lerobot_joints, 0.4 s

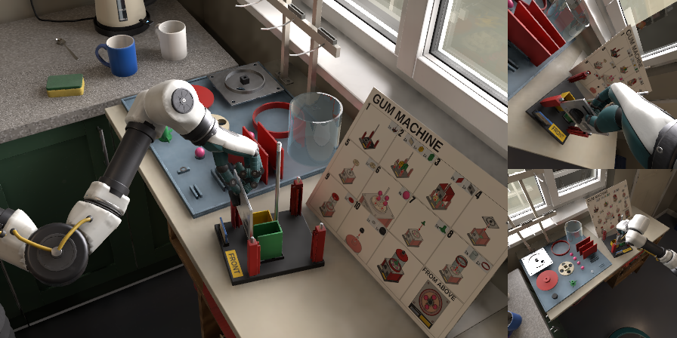R joints 24 59 99 26 -96 23, 435 -607 170, -20 -28 -94, 84 -54 -2, 0, tips 15 41 124, 20 57 125, 4 55 123, -10 40 66, -21 39 59. Torso joints 362. Base. Camera -272 -1088 969, 63 40 -66, 54 -84 0
{"j1.pos": 23.6, "j2.pos": 59.5, "j3.pos": 98.8, "j4.pos": 26.3, "j5.pos": -95.9, "j6.pos": 23.4, "grip.pos": 0, "thumb_x.pos": 15.2, "thumb_y.pos": 40.7, "thumb_z.pos": 123.9, "index_x.pos": 19.7, "index_y.pos": 56.7, "index_z.pos": 124.9, "middle_x.pos": 4.3, "middle_y.pos": 54.6, "middle_z.pos": 123.3, "ring_x.pos": -10.1, "ring_y.pos": 40.3, "ring_z.pos": 66.0, "little_x.pos": -21.4, "little_y.pos": 39.3, "little_z.pos": 59.5, "t1.pos": 362.1, "forward.pos": 0.0, "left.pos": 0.0, "turn_left.pos": 0.0}

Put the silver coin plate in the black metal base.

{"j1.pos": 17.8, "j2.pos": 57.3, "j3.pos": 97.4, "j4.pos": 23.5, "j5.pos": -90.3, "j6.pos": 26.0, "grip.pos": 0, "thumb_x.pos": 15.8, "thumb_y.pos": 54.8, "thumb_z.pos": 118.3, "index_x.pos": 20.3, "index_y.pos": 49.7, "index_z.pos": 122.3, "middle_x.pos": 4.6, "middle_y.pos": 48.2, "middle_z.pos": 120.0, "ring_x.pos": -10.2, "ring_y.pos": 40.6, "ring_z.pos": 65.3, "little_x.pos": -21.4, "little_y.pos": 39.3, "little_z.pos": 59.2, "t1.pos": 362.1, "forward.pos": -0.1, "left.pos": 0.1, "turn_left.pos": 0.0}
